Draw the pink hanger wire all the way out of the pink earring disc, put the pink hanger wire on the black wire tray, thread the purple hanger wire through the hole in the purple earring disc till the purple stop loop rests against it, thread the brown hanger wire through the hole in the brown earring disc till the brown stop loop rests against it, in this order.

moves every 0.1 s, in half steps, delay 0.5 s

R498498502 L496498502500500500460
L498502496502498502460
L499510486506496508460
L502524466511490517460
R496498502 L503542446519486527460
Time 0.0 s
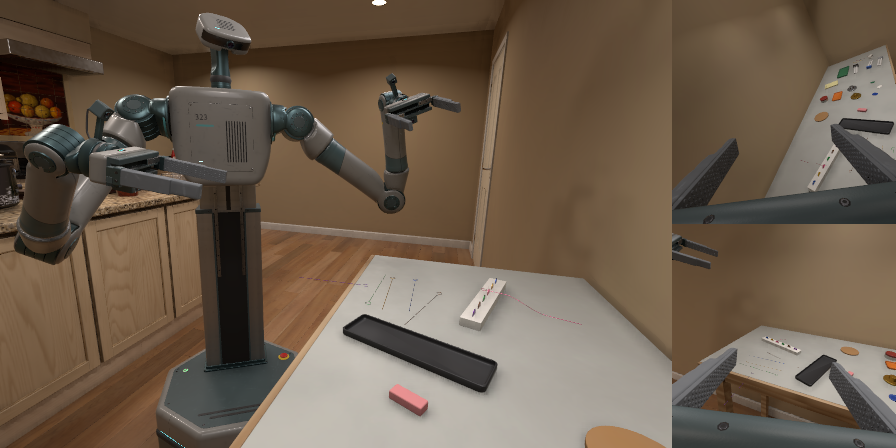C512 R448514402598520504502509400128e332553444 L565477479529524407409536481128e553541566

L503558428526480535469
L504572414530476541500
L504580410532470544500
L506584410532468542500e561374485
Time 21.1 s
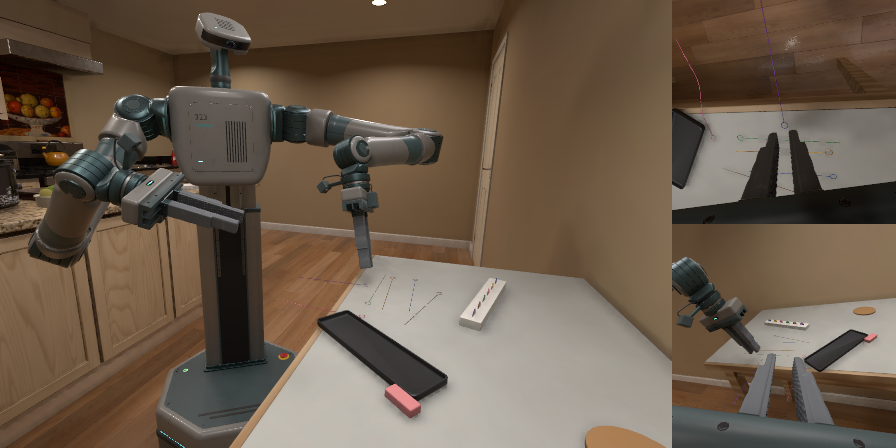C512 R461536402594533509495540408024e341555445 L521564434514594470528525593015e568494517

R562600503541506522500
R562588505533506518500
R560572509523504513500
R553554513514504509500
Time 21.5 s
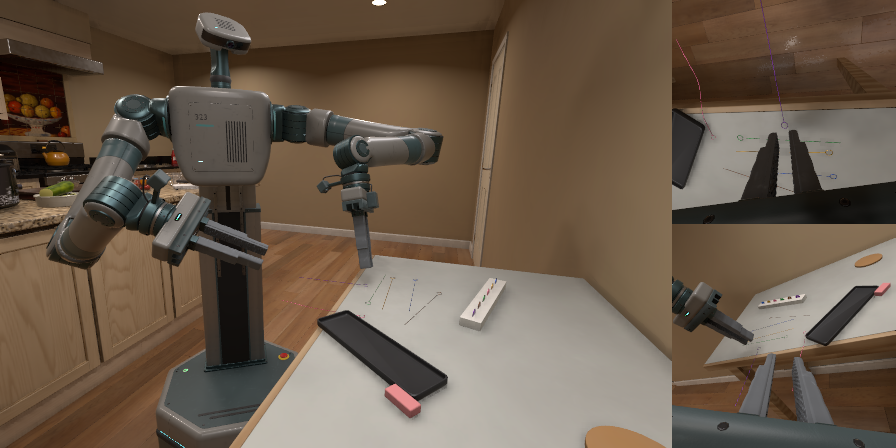C512 R472553403590542515485560421024e351556445 L521564434514594470528525593015e568494517

R547538512 L498496502
R543528512
R539524512
R537520512500500500500
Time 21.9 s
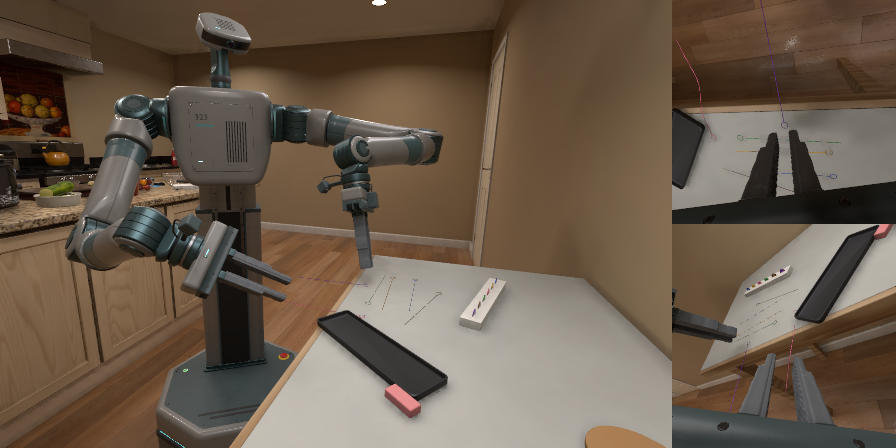C512 R482568403586547522477573435024e362555444 L521564434514594470528525593015e568494517

R532516510e536500510
R522510507
hold
hold
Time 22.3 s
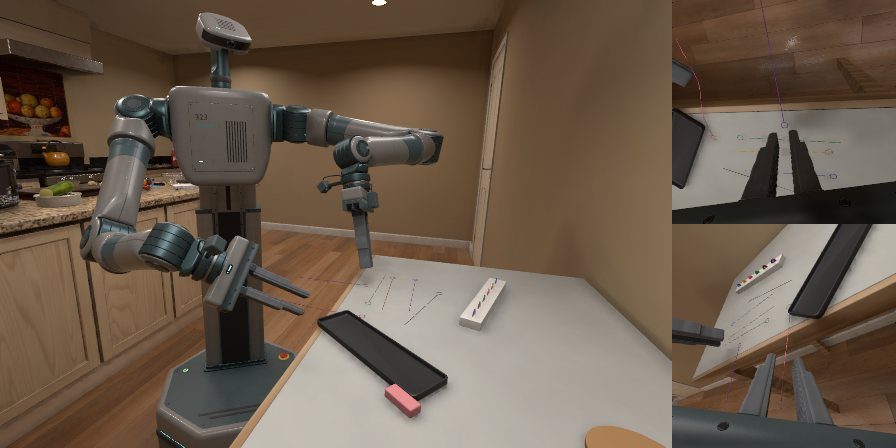C512 R490574405585548522474574438024e369555446 L521564434514594470528525593015e568494517

hold
hold
hold
hold
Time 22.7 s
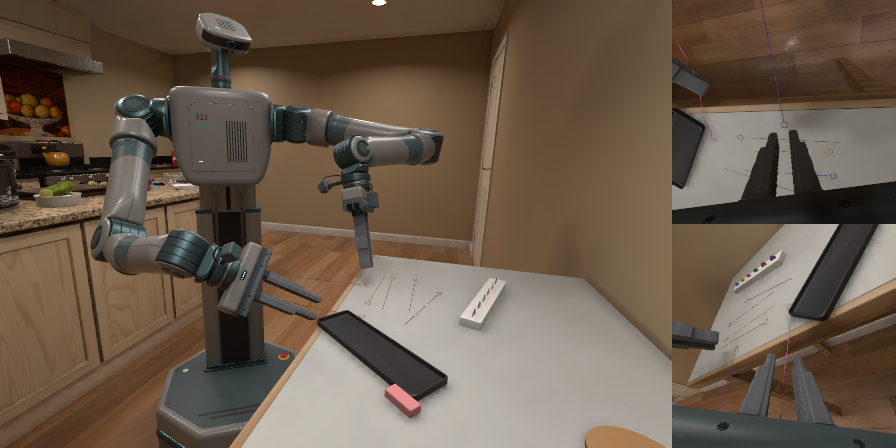C512 R494576406585548523474574438024e373555447 L521564434514594470528525593015e568494517

R496496504
hold
R496496504
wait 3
R496498500
hold
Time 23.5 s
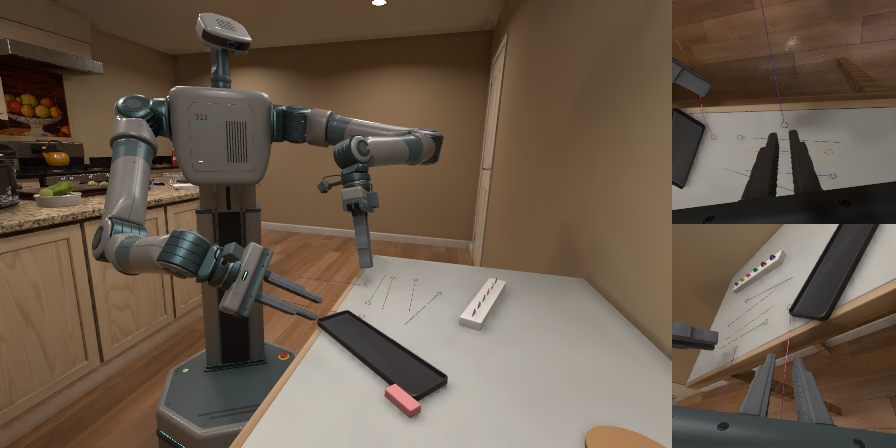C512 R494576407585548522474574438024e373555447 L521564434514594470528525593015e568494517

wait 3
R498498502500500500497
hold
R498498502500500500497
hold
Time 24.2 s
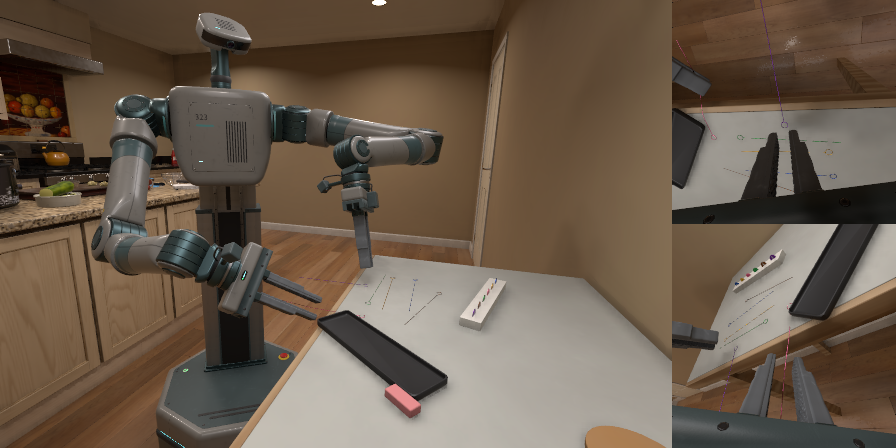C512 R494576406585548522474574438024e373555447 L521564434514594470528525593015e568494517

R498498502500500500497
hold
R498498502500500500497
hold
R498496502500500500497
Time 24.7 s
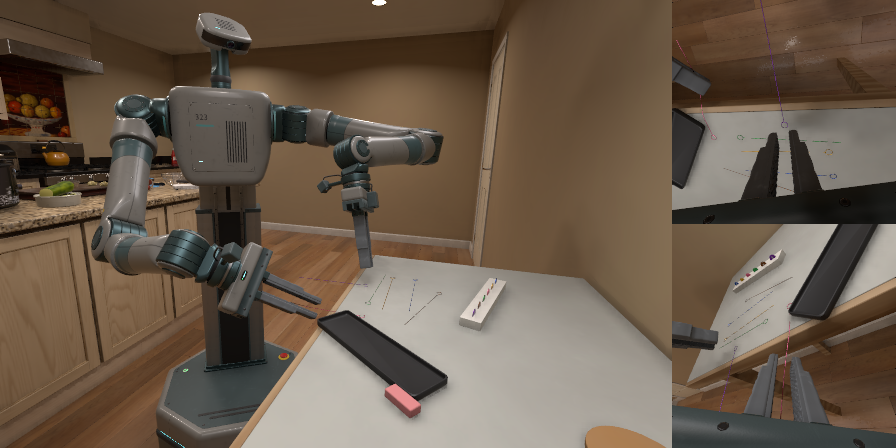C512 R494576406585548522474574438018e373555447 L521564434514594470528525593015e568494517

hold
R498496502500500500497
R498498500
R498498500500500498497
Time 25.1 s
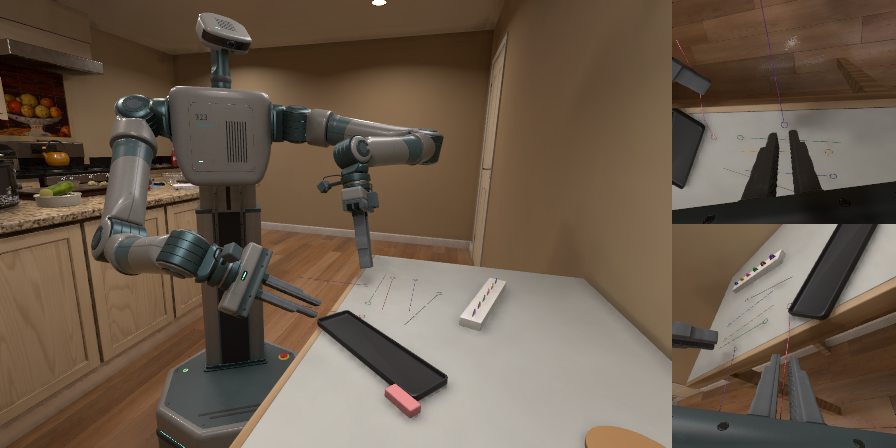C512 R494576406585548522474574438012e373555447 L521564434514594470528525593015e568494517

hold
R498498502
hold
hold
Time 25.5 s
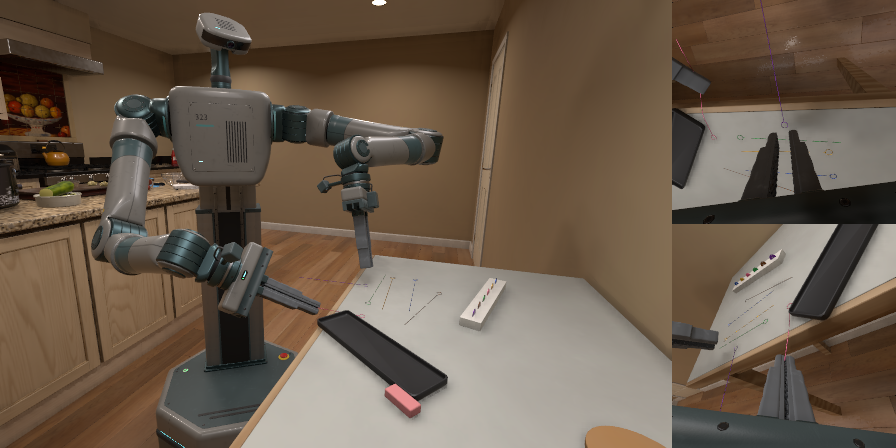C512 R494576406584549523474574438001e373555447 L521564434514594470528525593015e568494517

R498488504
R498480504 L498498500500502500500
R496470506 L501496488502506500500
R492464506 L507494472502510498500
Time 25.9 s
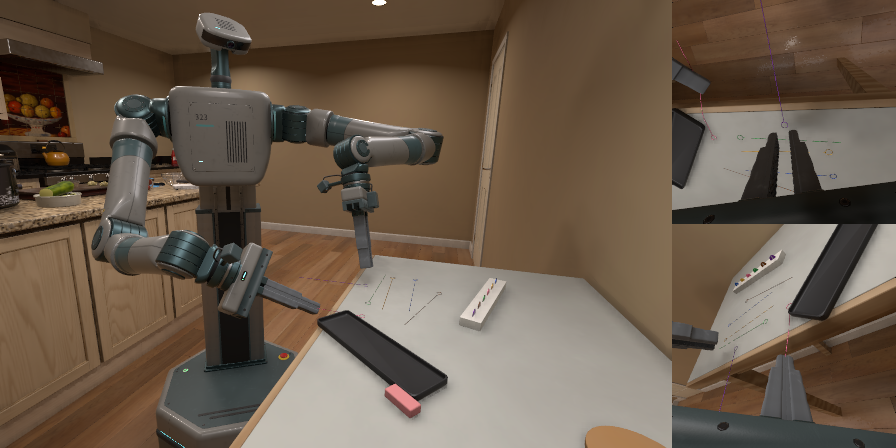C512 R494576406585548523475574438000e373555447 L521564434514594470528525593015e568494517

R482464507 L515490443504520494500
R470466509 L522490417506528490500
R455472510500500500500 L527486393509538488500
R449474510 L530486377511542486500
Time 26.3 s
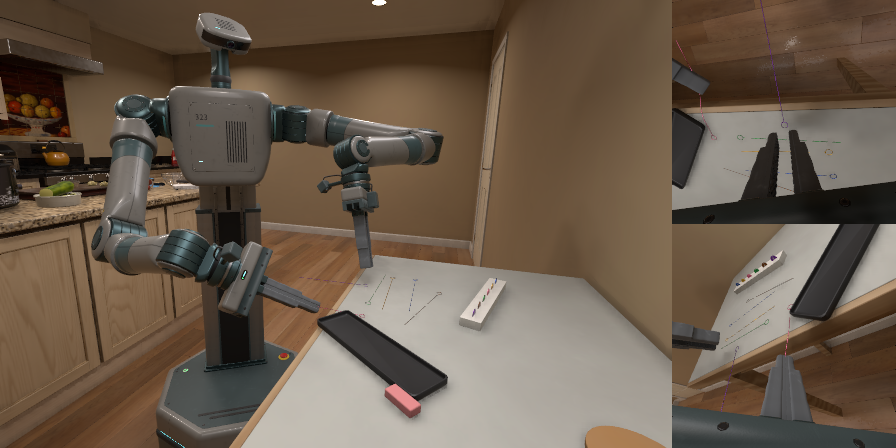C512 R494575407585548523475574438000e373555447 L521564434514594470529525592015e568494517

R449478510 L526486369511546484500
R457482510 L518486365511546484500
R472488507 L505490362511546484500
R484494505 L489494361511544486500
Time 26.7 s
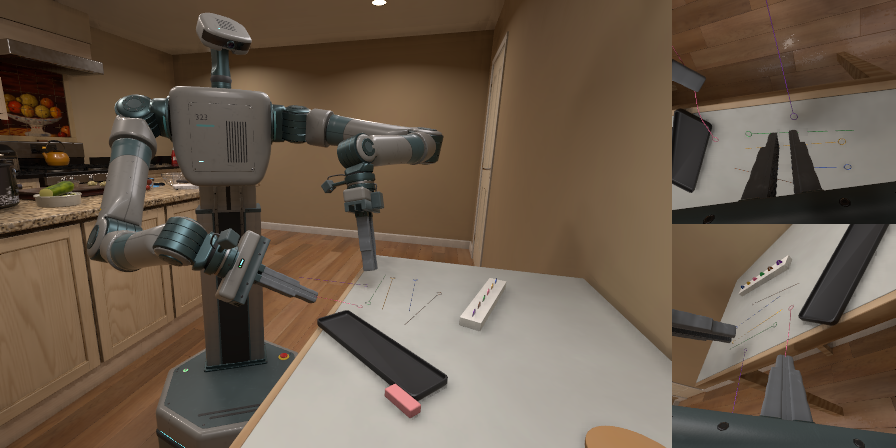C512 R491570408585548522474574438000e369555446 L524563425513595472539521589015e565493510

L474498365509542486500
L468502374509538486500
L471514401505530488500
L475530431504522492500
